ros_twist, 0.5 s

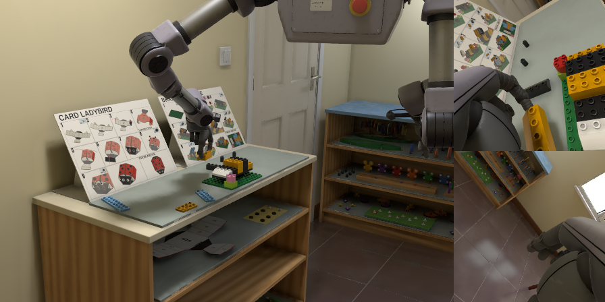R 377 -259 972, 3 -32 -95, 96 -24 11, 96, tips 15 -12 123, 26 105 124, 5 106 125, -16 106 122, -40 102 103. L 254 469 909, -1 0 -100, -99 -16 1, 39, tips 15 -10 117, 24 -83 119, 5 -44 63, -12 -42 57, -28 -39 51. Base. Camera -1306 -174 1361, 91 33 -25, 34 -94 1

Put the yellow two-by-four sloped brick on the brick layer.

right_twist: {linear: {x: 0.000, y: 0.000, z: 0.000}, angular: {x: 0.00, y: 0.00, z: 0.00}}
right_gripper: {position: 0.096}
right_thumb: {thumb_x: 0.000, thumb_y: 0.000, thumb_z: 0.000}
right_index: {index_x: 0.000, index_y: 0.000, index_z: 0.000}
right_middle: {middle_x: 0.000, middle_y: 0.000, middle_z: 0.000}
right_ring: {ring_x: 0.000, ring_y: 0.000, ring_z: 0.000}
right_little: {little_x: 0.000, little_y: 0.000, little_z: 0.000}
left_twist: {linear: {x: 0.083, y: -0.076, z: -0.002}, angular: {x: 0.01, y: 0.00, z: -1.34}}
left_gripper: {position: 0.024}
left_thumb: {thumb_x: 0.000, thumb_y: 0.000, thumb_z: 0.000}
left_index: {index_x: 0.000, index_y: 0.000, index_z: 0.000}
left_middle: {middle_x: 0.000, middle_y: -0.002, middle_z: -0.002}
left_ring: {ring_x: 0.000, ring_y: -0.002, ring_z: -0.002}
left_little: {little_x: -0.001, little_y: -0.002, little_z: -0.001}
cmd_vel: {linear: {x: 0.000, y: 0.000}, angular: {z: 0.000}}
